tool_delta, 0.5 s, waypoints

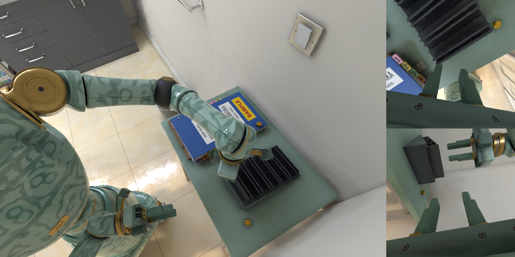R -119 620 103, 98 -2 20, -4 -100 9, 40. L 59 602 214, 0 100 0, -32 0 -95, 30. Base. Camera 750, -7 85 53, 100 8 0

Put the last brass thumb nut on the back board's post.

R500501500500499500500 L563563530501500376508 B500500500
